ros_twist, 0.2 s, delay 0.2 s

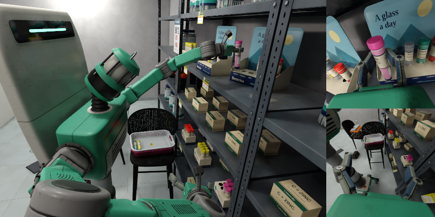R 417 -168 1233, -13 93 -35, 97 4 -25, 116. L 671 417 1622, 82 58 -3, 58 -82 -4, 26. Base. Camera 365 -705 1742, -8 91 -40, 100 9 1

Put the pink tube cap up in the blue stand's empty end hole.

right_twist: {linear: {x: 0.000, y: 0.002, z: 0.000}, angular: {x: 0.00, y: 0.00, z: 0.00}}
right_gripper: {position: 0.116}
left_twist: {linear: {x: 0.079, y: 0.055, z: -0.014}, angular: {x: 0.10, y: -0.11, z: 0.01}}
left_gripper: {position: 0.000}
cmd_vel: {linear: {x: 0.000, y: 0.000}, angular: {z: 0.00}}
